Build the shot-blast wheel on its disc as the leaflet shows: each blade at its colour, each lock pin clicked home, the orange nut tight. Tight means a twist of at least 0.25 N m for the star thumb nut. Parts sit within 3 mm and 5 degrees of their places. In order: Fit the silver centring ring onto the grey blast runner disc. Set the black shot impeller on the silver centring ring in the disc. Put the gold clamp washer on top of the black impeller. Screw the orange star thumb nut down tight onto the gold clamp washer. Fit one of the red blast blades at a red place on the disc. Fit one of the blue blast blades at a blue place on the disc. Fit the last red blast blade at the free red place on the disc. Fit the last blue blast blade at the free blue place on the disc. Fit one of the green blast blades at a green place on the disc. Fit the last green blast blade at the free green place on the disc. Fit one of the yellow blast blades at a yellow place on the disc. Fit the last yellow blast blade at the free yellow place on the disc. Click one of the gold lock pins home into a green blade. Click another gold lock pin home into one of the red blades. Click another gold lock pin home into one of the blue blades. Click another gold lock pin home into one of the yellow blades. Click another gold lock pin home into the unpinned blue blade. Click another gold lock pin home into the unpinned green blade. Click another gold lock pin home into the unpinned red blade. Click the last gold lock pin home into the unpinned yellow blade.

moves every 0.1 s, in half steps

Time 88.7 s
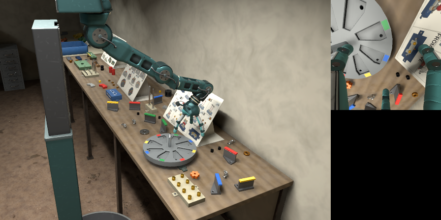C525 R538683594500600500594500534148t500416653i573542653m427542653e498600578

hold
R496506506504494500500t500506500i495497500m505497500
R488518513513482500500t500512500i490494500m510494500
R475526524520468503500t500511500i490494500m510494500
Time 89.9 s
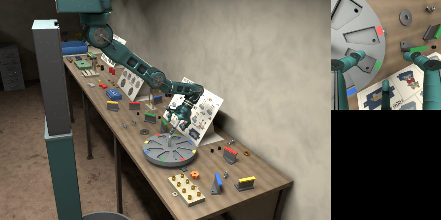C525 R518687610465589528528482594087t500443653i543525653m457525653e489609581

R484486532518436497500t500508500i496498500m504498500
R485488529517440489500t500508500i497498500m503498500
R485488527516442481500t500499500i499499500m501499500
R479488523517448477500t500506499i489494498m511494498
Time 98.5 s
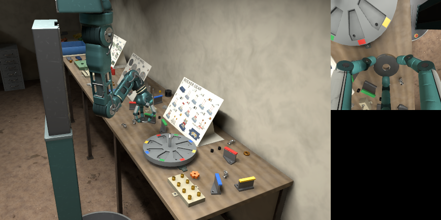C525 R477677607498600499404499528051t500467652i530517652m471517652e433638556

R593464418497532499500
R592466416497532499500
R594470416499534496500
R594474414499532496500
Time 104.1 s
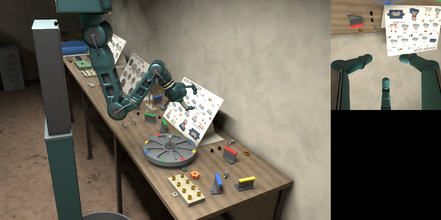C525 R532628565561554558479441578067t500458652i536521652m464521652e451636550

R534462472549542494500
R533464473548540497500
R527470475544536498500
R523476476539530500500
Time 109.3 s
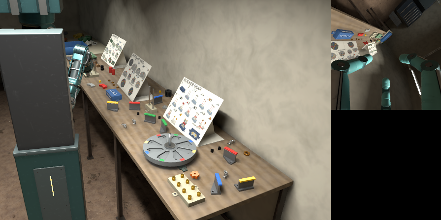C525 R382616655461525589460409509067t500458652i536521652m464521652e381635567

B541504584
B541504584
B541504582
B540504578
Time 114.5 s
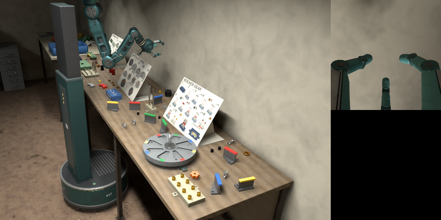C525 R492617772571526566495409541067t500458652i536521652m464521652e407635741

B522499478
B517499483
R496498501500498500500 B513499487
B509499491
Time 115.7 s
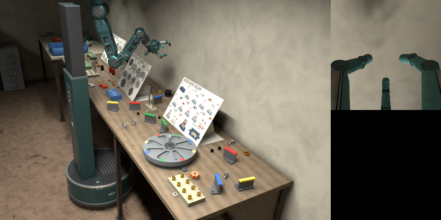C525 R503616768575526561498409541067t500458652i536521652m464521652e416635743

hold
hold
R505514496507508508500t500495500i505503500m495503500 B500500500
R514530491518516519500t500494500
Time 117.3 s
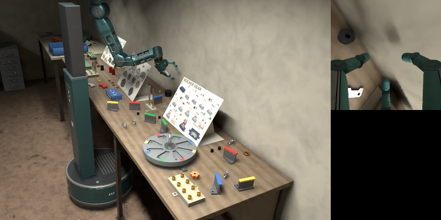C525 R516661757566568531570460441078t500452652i541524652m459524652e426631739

R490560508527532550500
R485558518525534550500
R480560531523534551500
R477560541522534552500
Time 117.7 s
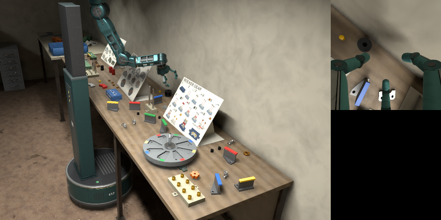C525 R511675762543585531560499420078t500452652i541524652m459524652e431629739

R474556546519532546500
R473550548517530540500
R477542541512524532500
R483528530508516522500
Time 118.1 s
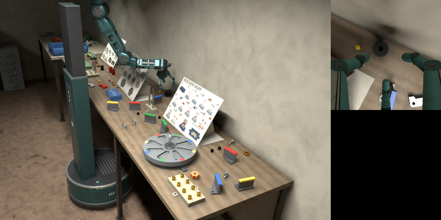C525 R506686771524591533539522411078t500452652i541524652m459524652e433629741

R491514516506508511500
hold
R498500501500500500500
hold
hold
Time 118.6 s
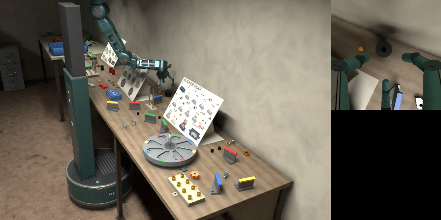C525 R505687773522591534536525410078t500452652i541524652m459524652e433629742

Rm509495500
Rm509495501
Rm509495501
Rm510494500
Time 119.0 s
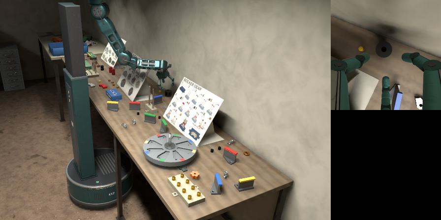C525 R505687773523591534536525410072t500452652i541524652m468519653e433629742

hold
hold
hold
hold
hold
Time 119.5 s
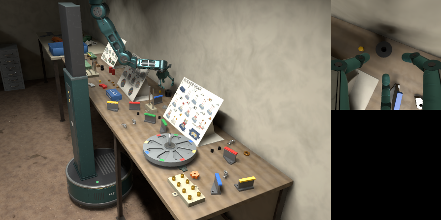C525 R505687773523591534536525410067t500452652i541524652m474515653e433629742

R504522516
R509544529
R507556525
R505556513
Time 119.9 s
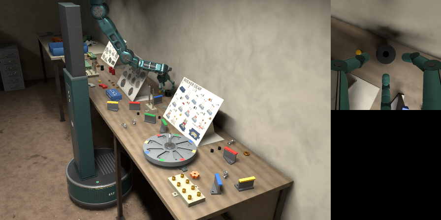C525 R506695777522591534536525410067t500452652i541524652m474515653e436627744

R505550509
R505538509
R505528509
R505518507
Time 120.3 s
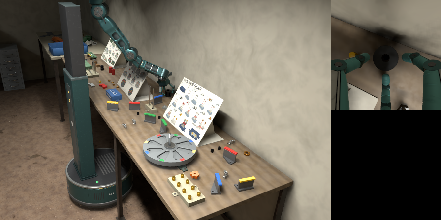C525 R507704779522591534536525410067t500452652i541524652m474515653e443622744

R501508504
hold
hold
hold
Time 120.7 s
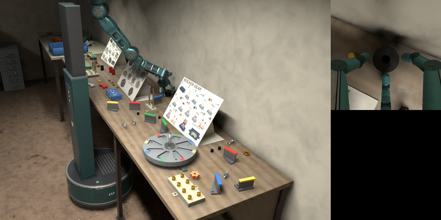C525 R507705779523591534536525410067t500452652i541524652m474515653e445621744

Rt500511500i491495500
hold
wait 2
Rt500503500i497498501
Rt500504500i496497501
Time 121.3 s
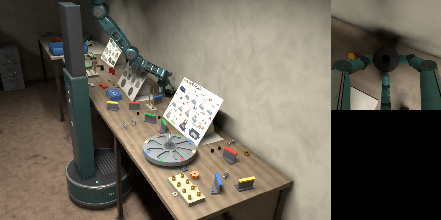C525 R507705779523591534536525410054t500462653i534519652m474515653e445621744

Rt500505500i494496501
Rt500506499i493496499
Rt500506498i492496498
Rt500507497i493496497
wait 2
R499490498
R499478496
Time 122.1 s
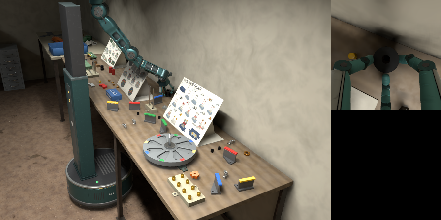C525 R507705779522591534536525410053t500463652i533519653m474515653e444622744

R496462491
R491448482
R491426476
R491410476499500498500t500495502i503502501
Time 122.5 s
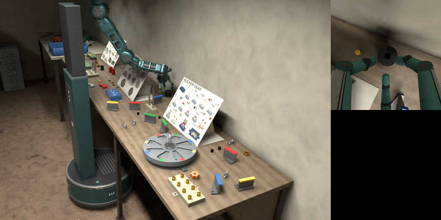C525 R506693776523591534536525410044t500469650i527515651m474515653e435627743

R496394489498496494500t500494502
R500410500497494493500
R501456504
hold
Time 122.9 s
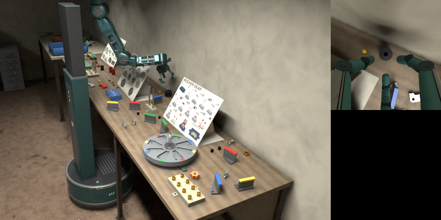C525 R505676774526591533539522411051t500463652i531518653m474515653e431629743

R501500502
hold
R500500500t500501500m494503500
R505512509494500496500t500495500i505503500m490506500
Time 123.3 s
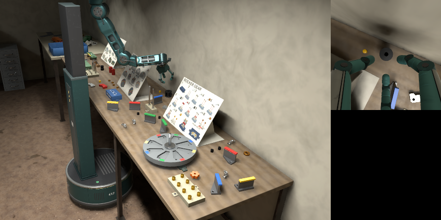C525 R505676775526591533539522411052t500464652i531518653m473515653e432629743

R512530521488502492500t500491500i508505500m487507500
R511550524488502492500
R508566516492502495500
R508568510
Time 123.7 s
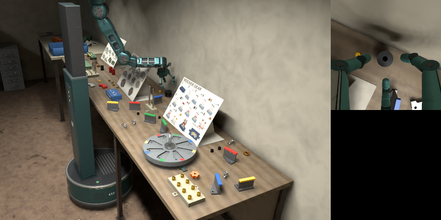C525 R508686778531592526539513409073t500455652i539522653m462522653e431629746

R509560507499500498500
R508550505
R507542506
R506534504
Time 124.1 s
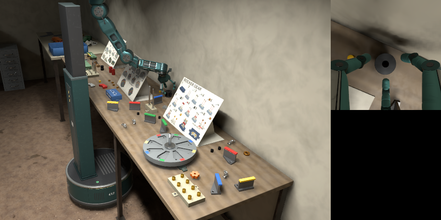C525 R510699780531591526539512409074t500455652i539523653m461523653e436627747

R503532503
R503528503
R503520501
R500512500
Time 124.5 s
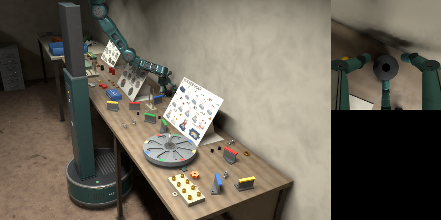C525 R510704781531591526539512409074t500455652i539523653m461523653e440625747

R500504500
hold
hold
R500502500t500501500i499499500m501499500
R500504500t500506500i494497500m506497500
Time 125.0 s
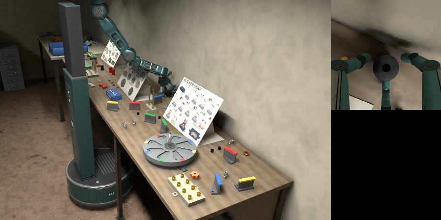C525 R510705781531591526539512409073t500455652i539523653m461522653e440624747

Rt500512500i490494500m510494500
Rt500512500i489494500m511494500
Rt500502500i498499500m502499500
Rt500506498i491495497m509495497
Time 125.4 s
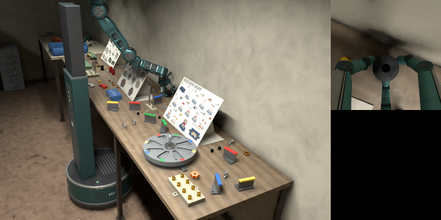C525 R510705781531591526539512409052t500465653i530517653m471517653e441624747

Rt500516495i480489492m519489492
Rt500526490i469482484m530483484
Rt500525490m525485487
R500500500t500524490i470483484m526485487
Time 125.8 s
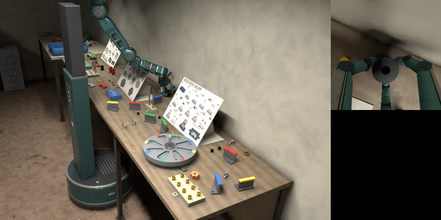C525 R510705781531592526539512409039t500473650i526515651m477513650e441624747

Rt500518492
Rt500512495i476486488m521488489
Rt500510496i478487490m519490491
Rt500508498i480489492m517491493
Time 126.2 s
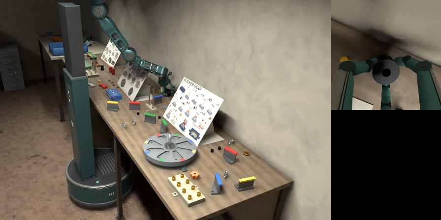C525 R510705780531592525539512409037t500476650i526515651m477513650e441624747

Rt500507498i481490493m516492494
Rt500507498i482490493m515493494
Rt500506498i484491494m513495495
Rt500505498i485492494m512496496
R500498500t500507497i482491492m513495495
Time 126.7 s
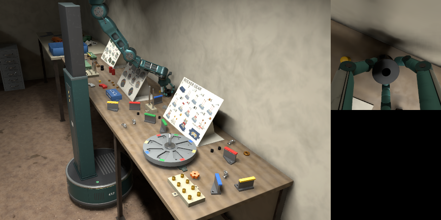C525 R510705781531592525539512409038t500474651i526515651m477513650e441624747

R500488500t500509497i480489491m516494494
R497476499i479489491m517494493
R494460496t500509497i479489491m517493493
R490444491i479489491m518494493
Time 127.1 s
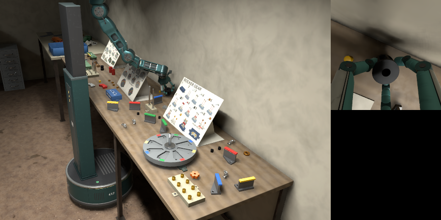C525 R510701780531592526539512409038t500474651i526515651m477513651e437627747

R485430489i479490491m518494493
R482426485i479490491m518494492
R484436487i479490491m518494492
R490450491i479490491m518494492
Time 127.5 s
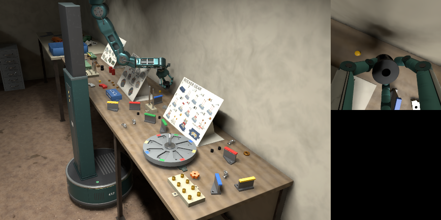C525 R506686777531591526539512409037t500474651i525515651m477513651e429630745

R494470496i479490491m518495492
Ri479490491m518495492
Ri479490491m518495492
Ri479490491m519495492
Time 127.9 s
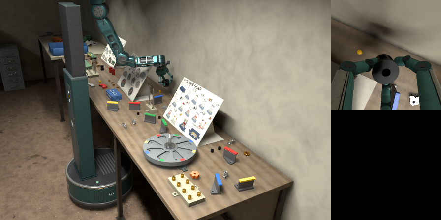C525 R506683777531591526539512409037t500475651i525515651m477513651e428631745

R501492502i479490491m519495492
R498474511499494498500i479490491m519496492
R492452524497486497500i478490491m519496492
R487426539495480493500i478490491m519496492
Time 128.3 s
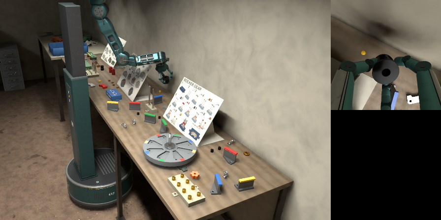C525 R505678780531591526544511411037t500475651i525515651m477513651e429631746

R484410549496476489500t500508497i478490491m519496492
R479402557497470480500i478491491m519496492
R472402562498468473500i478491490m519496491
R462410563501466463500i478491490m519496491
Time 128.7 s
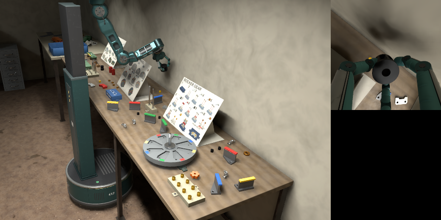C525 R500655794540586532565498424037t500474651i525515651m477513651e428631750

R452420561507462455500i478491490m519496491
R444432555507460450500i478491490m519496491
R441440548509460450500i478491491m520496492
R438450540507460450500i478491491m520496492
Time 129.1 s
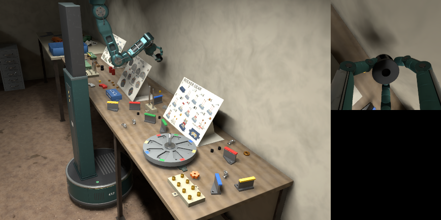C525 R488640806556565552580474445037t500474651i525515651m477513651e418634751

R435456533507458450500i478491491m520497492
R432462530505456451500t500507497i478491490m520497491
R431468526503456452500i478491490m520497491
R427474523501456452500i478491490m520497491
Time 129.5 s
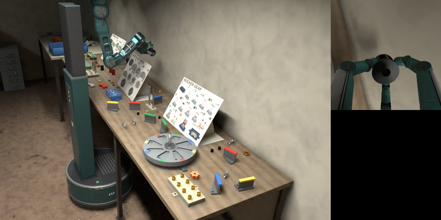C525 R472632812555541573579446471038t500474650i525515651m477513651e405637749

R426480519500456453500i478491491m520497492
R425486517500454455500i478492491m520497492
R425490515500454455500i478491491m520497492
R425496511498454454500i478491490m520497492
